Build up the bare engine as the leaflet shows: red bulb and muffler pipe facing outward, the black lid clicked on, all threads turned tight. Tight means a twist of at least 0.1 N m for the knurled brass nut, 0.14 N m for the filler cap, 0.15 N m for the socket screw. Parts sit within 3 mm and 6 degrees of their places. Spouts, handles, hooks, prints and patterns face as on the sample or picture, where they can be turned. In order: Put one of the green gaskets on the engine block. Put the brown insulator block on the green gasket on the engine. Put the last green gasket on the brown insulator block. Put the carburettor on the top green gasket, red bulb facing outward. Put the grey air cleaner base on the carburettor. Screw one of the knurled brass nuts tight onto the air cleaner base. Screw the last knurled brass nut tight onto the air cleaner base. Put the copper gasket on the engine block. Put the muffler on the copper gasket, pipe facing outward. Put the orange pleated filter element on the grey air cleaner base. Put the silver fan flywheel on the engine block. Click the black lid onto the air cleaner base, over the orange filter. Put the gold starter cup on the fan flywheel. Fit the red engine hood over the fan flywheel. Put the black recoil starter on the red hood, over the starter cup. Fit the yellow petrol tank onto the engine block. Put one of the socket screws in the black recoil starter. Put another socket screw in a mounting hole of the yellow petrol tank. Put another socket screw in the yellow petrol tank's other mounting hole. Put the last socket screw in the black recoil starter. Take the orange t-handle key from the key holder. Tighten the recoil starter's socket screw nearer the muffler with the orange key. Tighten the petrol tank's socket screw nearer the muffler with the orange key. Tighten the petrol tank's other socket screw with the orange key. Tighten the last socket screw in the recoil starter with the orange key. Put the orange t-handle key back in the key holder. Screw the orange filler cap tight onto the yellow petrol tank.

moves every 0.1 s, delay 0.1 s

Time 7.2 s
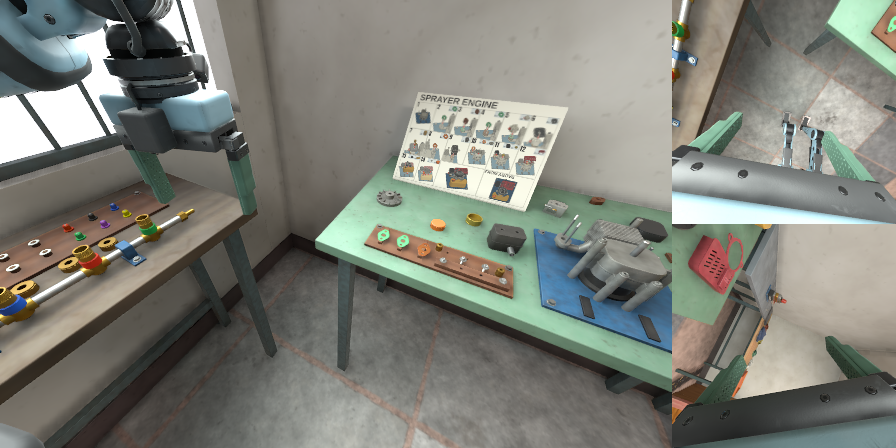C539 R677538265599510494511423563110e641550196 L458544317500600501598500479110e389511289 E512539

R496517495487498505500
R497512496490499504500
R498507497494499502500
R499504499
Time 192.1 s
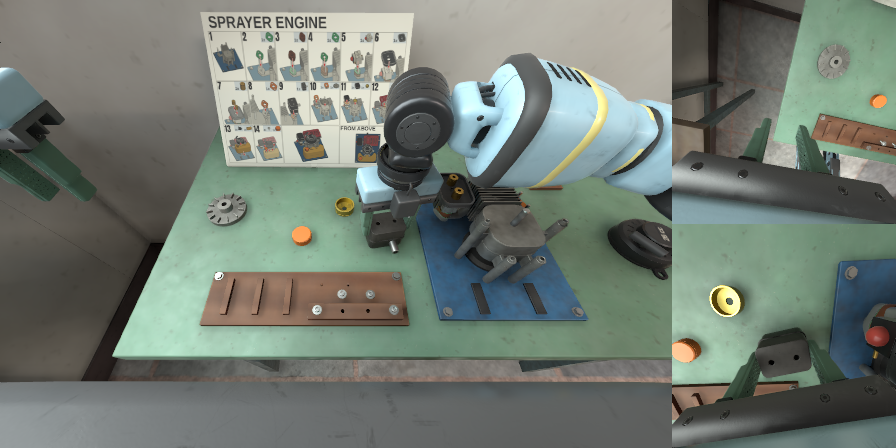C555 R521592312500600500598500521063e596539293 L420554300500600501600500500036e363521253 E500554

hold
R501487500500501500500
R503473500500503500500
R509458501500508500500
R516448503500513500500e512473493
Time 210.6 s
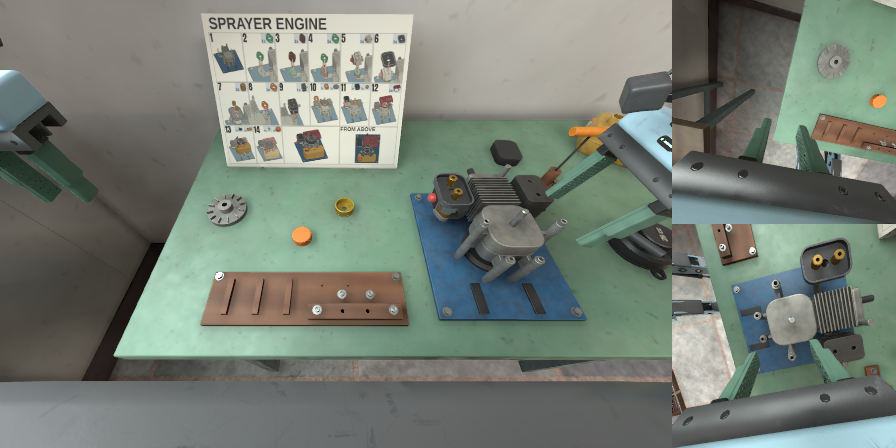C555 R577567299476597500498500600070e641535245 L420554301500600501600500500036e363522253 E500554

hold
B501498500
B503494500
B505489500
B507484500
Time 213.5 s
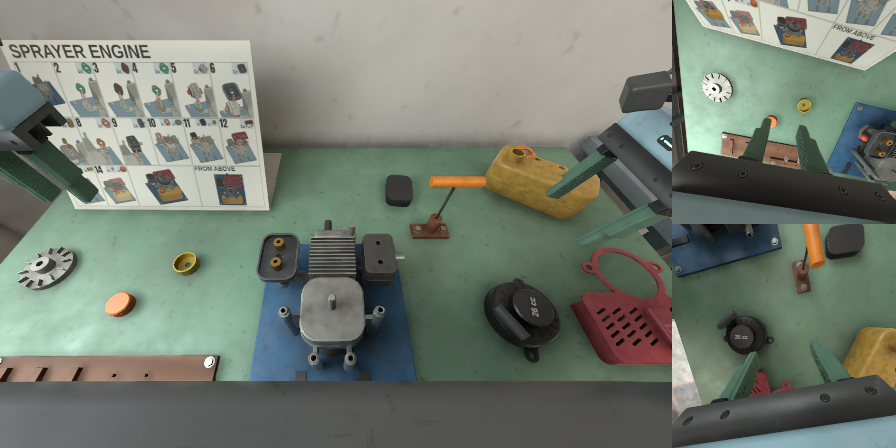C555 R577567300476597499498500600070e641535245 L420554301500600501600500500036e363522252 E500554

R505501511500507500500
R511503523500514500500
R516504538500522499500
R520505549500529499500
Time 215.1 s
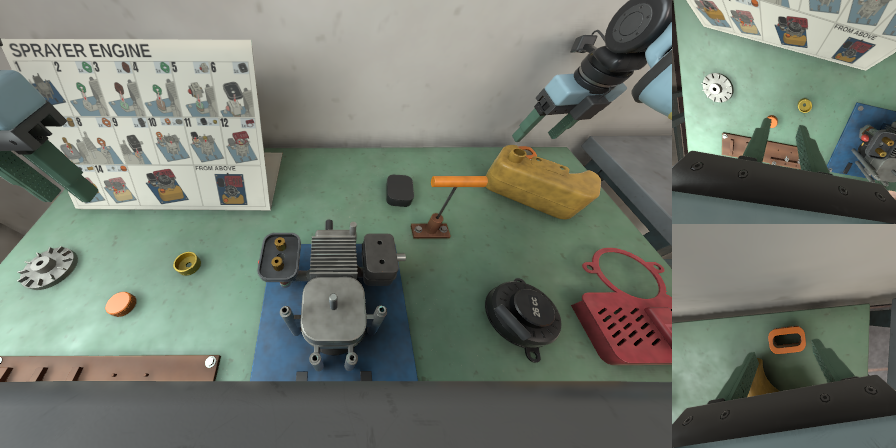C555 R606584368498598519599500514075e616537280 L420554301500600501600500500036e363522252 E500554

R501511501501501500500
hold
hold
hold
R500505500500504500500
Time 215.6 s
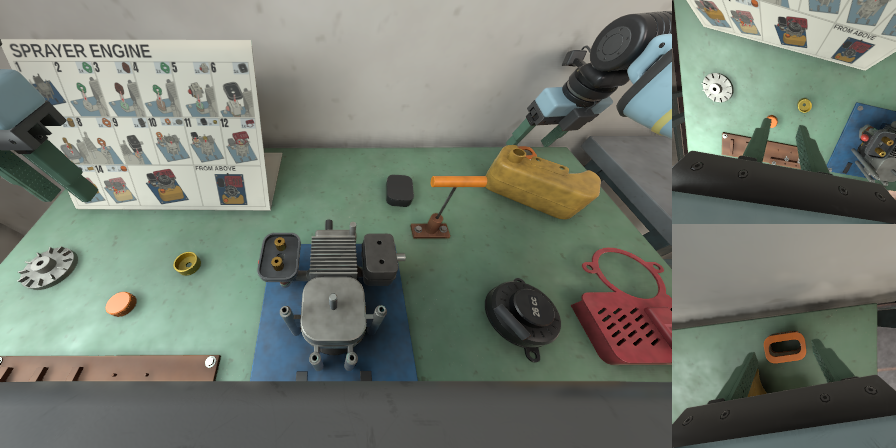C555 R607589369498598520599499512075e615540281 L420554301500600501600500500036e363522253 E500554

R499510500500507500500
R499513500
R500512501
R500511501
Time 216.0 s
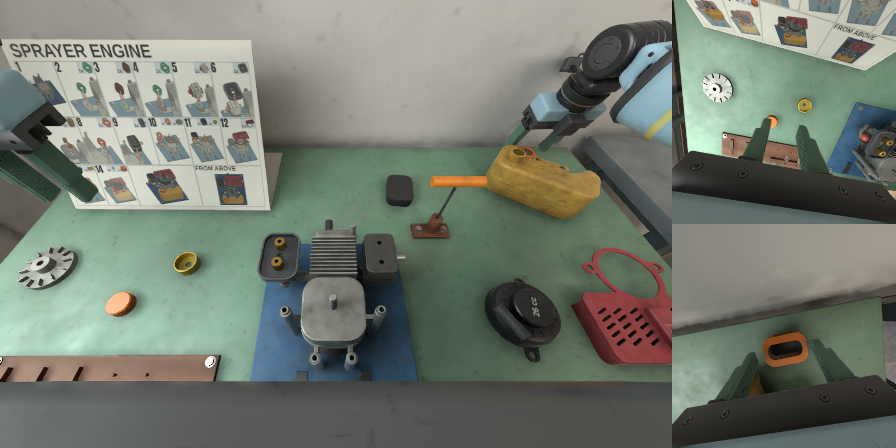C555 R607592369499598520600499506075e615541281 L420554301500600501600500500036e363522253 E500554

R500510500
R500507500
hold
R500500500
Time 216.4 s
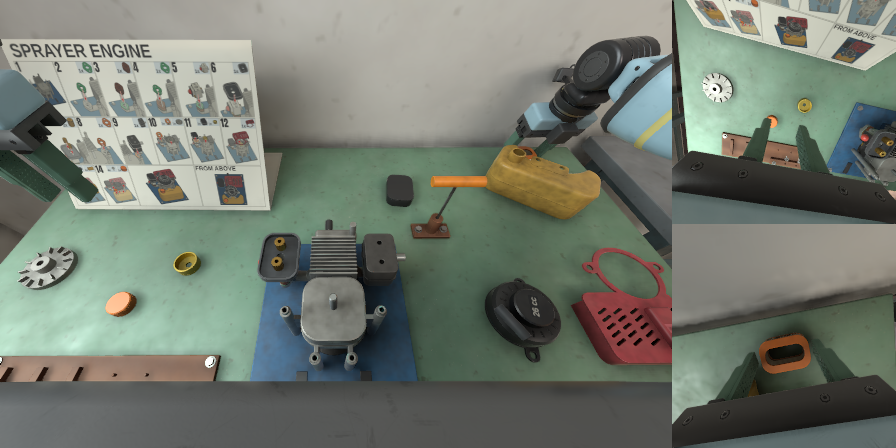C555 R607596369499598520600499506075e615543281 L420554301500600501600500500036e363522253 E500554

R500500500500500500460
R500500500500501500460
R500500500500500500460
R500500500500500500460
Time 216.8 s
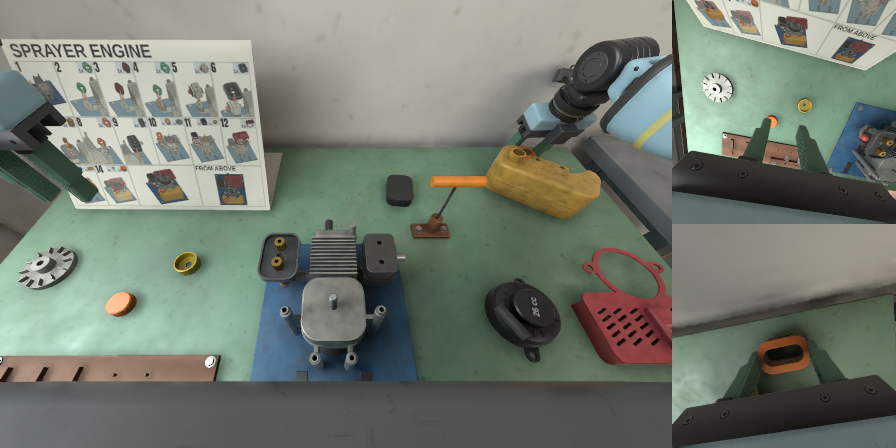C555 R606596369499598520600499506062e615543281 L420554301500600501600500500036e363522253 E500554

R500500500500500500490
R500500500500500500490
R500500500500500500490
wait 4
R500489499
R498476499
R495462497500498500500
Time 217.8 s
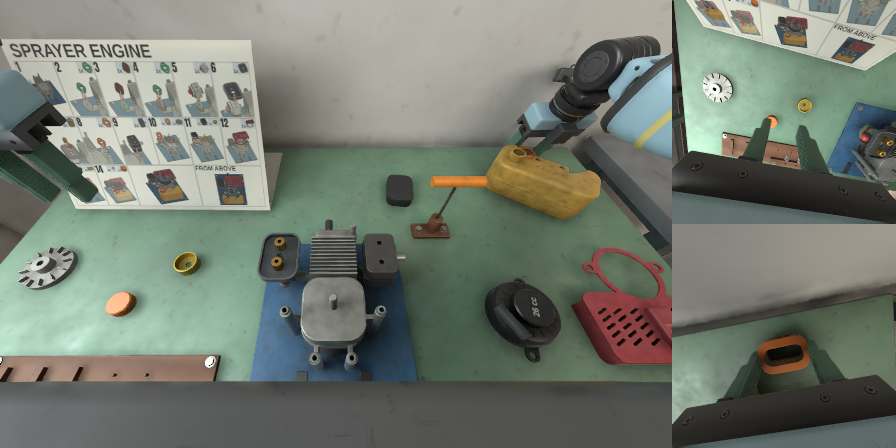C555 R606595369499598520600499506061e615542281 L420554301500600501600500500036e363522252 E500554

R490454494499496500500
R481455489499494500500e503480497
R472463484500491500500e507483493
R464474479500488500500e508490493
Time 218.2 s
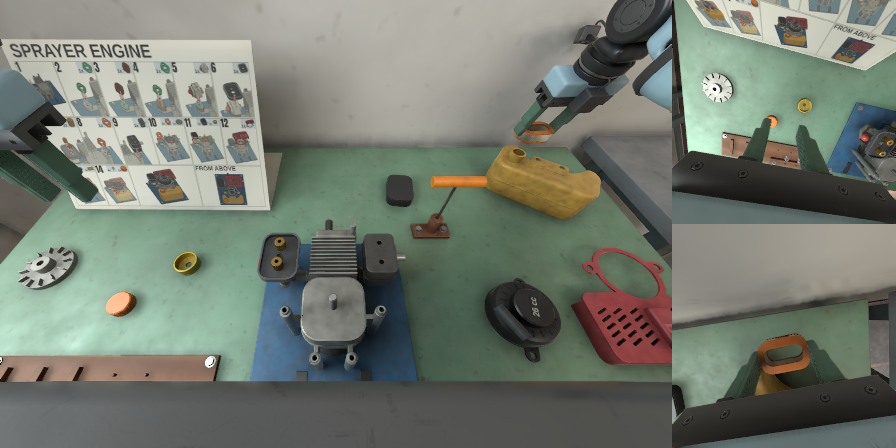C555 R602577366498598520599499511061e616535280 L420554301500600501600500500036e363522253 E500554

R459482475499486500500e507496493
R455487474499484500500e505496495
R455488474500484501500
R455489473499485501500
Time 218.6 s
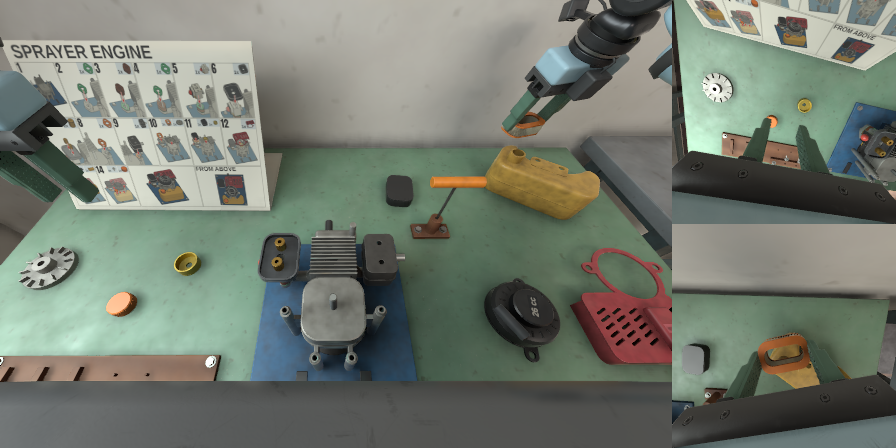C555 R585567356495598520595498531061e619532277 L420554301500600501600500500036e363522252 E500554

R455488473499485501500
R454489474500484500500
R454489473500484500500
R455488473499485500500e491492507
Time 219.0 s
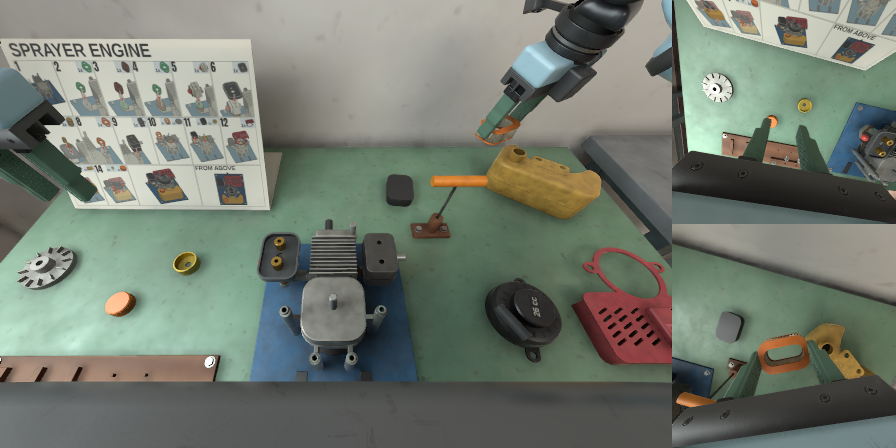C555 R565562344491598518585499552061e619530277 L420554301500600501600500500036e363522252 E500554

R455488473499485501500e488491509
R455489473500485501500e486494511
R455491473500484500500e483494512
R455493473499484500500e481495513
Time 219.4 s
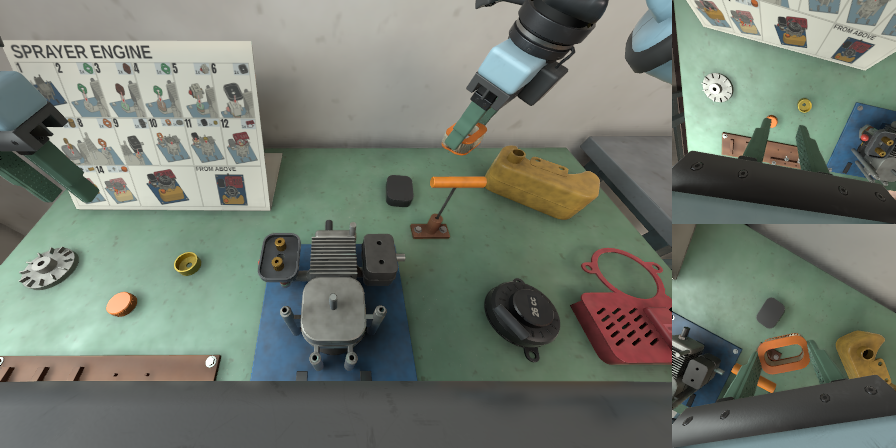C555 R546558332486598515571499570061e614528281 L420555301500600501600500500036e363522253 E500554

R455497473499485500500e480495513
R455502472500485500500
R455504472500484501500
R455508473499484501500
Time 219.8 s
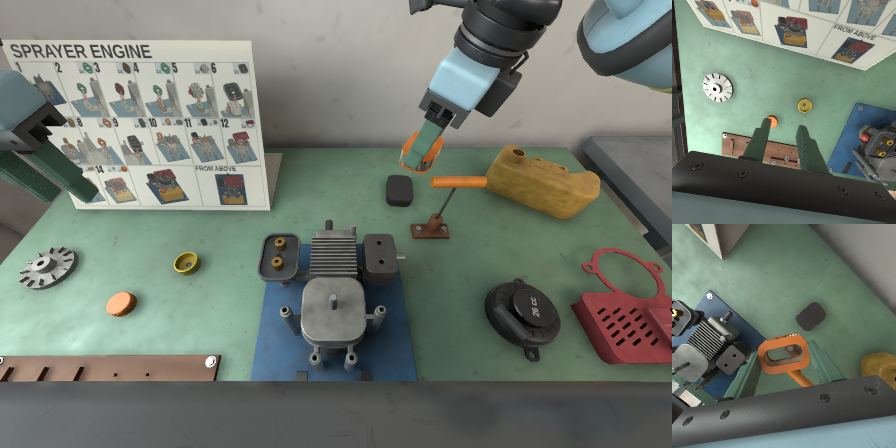C555 R526556320484598511552499585061e604526287 L420554301500600501600500500036e363522253 E500554

R455510473500485500500
R455510473500485500500
R455509472500485500500e466498513
R456509472500484500500
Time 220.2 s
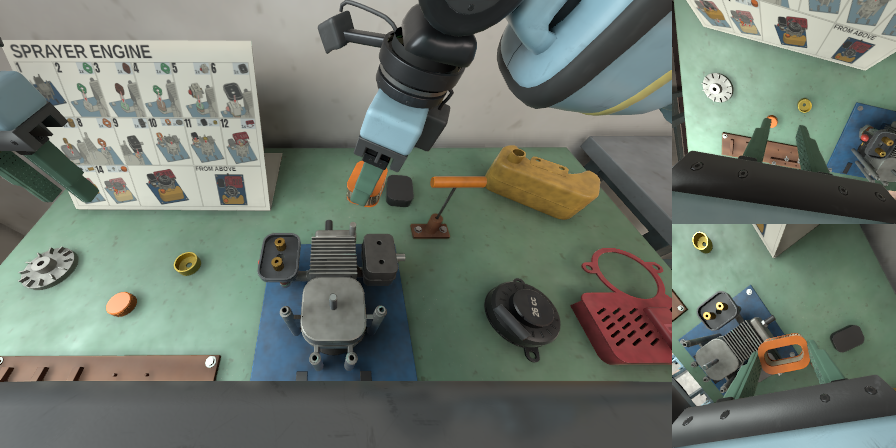C555 R507560307482598506531499595061e591527294 L420554301500600501600500500036e363522253 E500554

R456509472500484500500
R456511473500485501500
R459512475500486501500
R471512482500490500500
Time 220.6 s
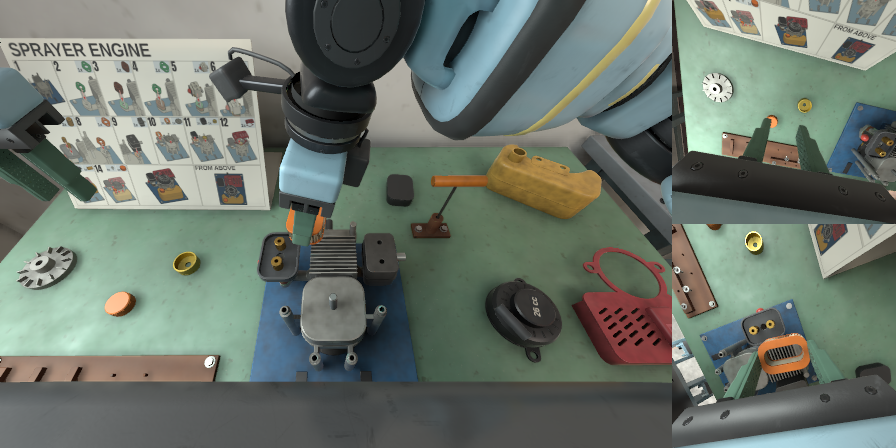C555 R488564295481598502508500600061e574527298 L420554300500600501600500500036e363521253 E500554

R485512490500495500500
R495508497
hold
R500500500
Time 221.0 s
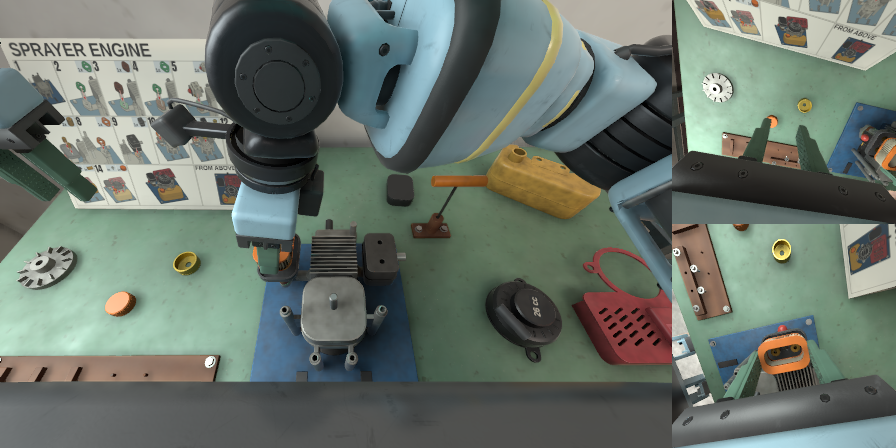C555 R479568290480598500498500600061e566529299 L420554300500600501600500500036e363521253 E500554

hold
hold
R500501500500499500500
R501502500500499501500
R501503500
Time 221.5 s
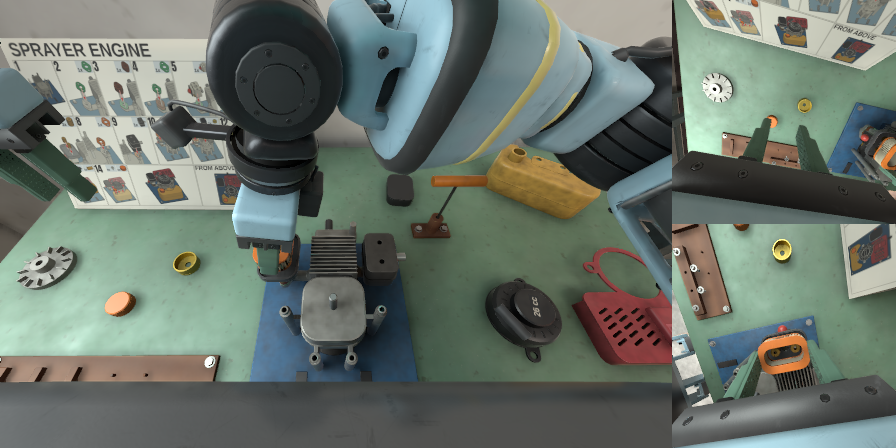C555 R479569289480598500497500600061e566529299 L420554300500600501600500500036e363521253 E500554

R500503500
R500503500
R500503500
hold
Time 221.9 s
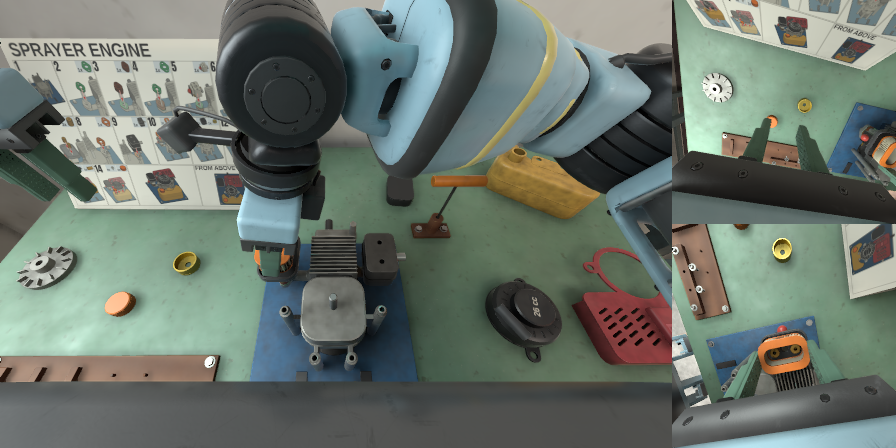C555 R479570289479598500497500600061e566531299 L420554300500600501600500500036e363522253 E500554

hold
hold
R500505500
R500509500
R500508500e502502500
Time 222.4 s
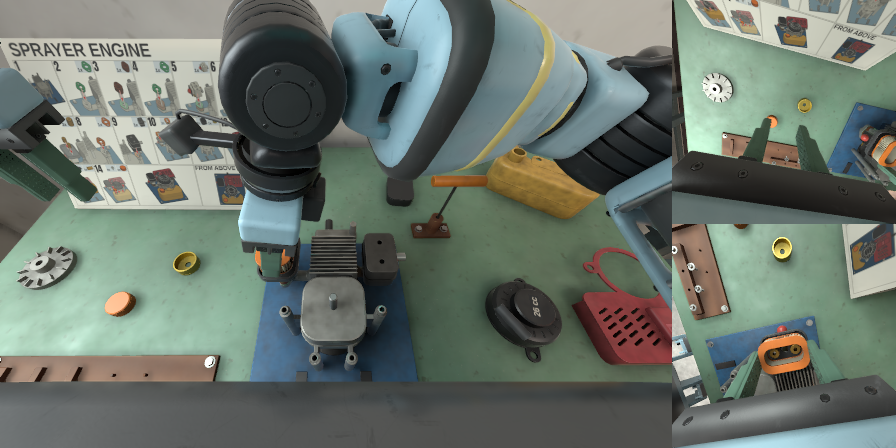C555 R479571289479598500497500600061e566531299 L420554300500600501600500500036e363521253 E500554

R500504501500500500510e501499500
R500502501500500500507
hold
hold
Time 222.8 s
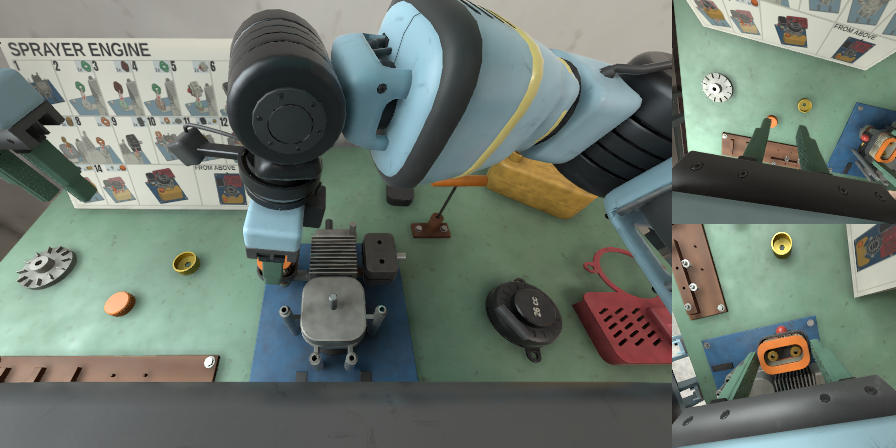C555 R479573289479598499497500600069e567532299 L420554300500600501600500500036e363521253 E500554

hold
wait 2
R500491500
R500482499
R500482499
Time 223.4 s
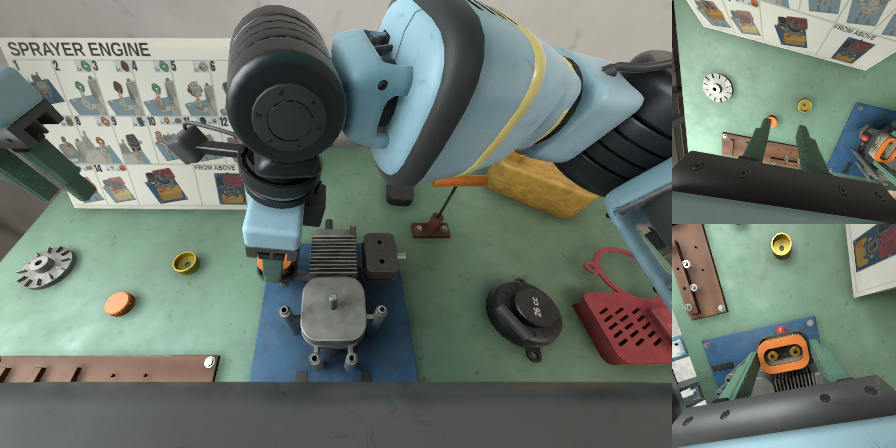C555 R479572290479598500497500600068e567531299 L420554300500600501600500500036e363521252 E500554

R500487500
hold
R500498500
hold
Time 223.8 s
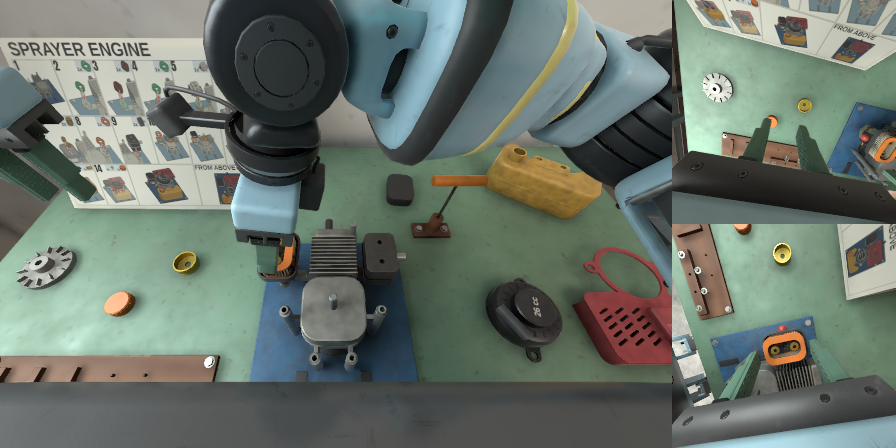C555 R479566290479598500497500600068e566528299 L420554300500600501600500500036e363521253 E500554

hold
B499500500
B491500500
B476500500
B462500500
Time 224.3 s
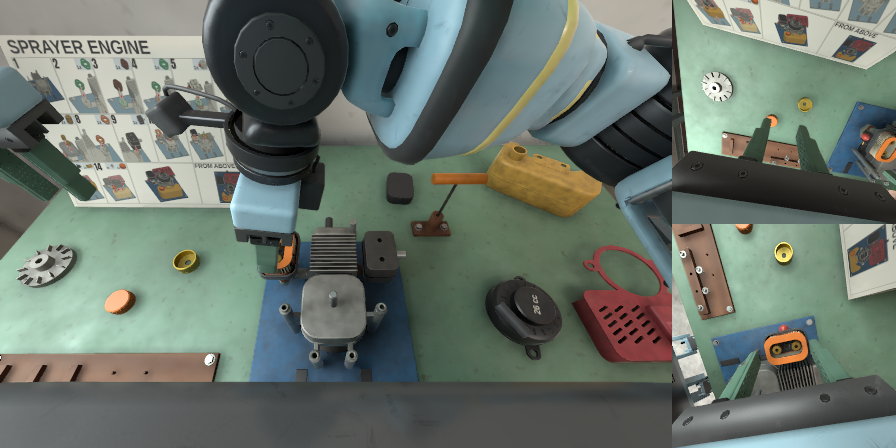C555 R479566289479598499497500600068e566528299 L420554300500600501600500500036e363521252 E500554

B456501501
B461501501
B475501500
hold
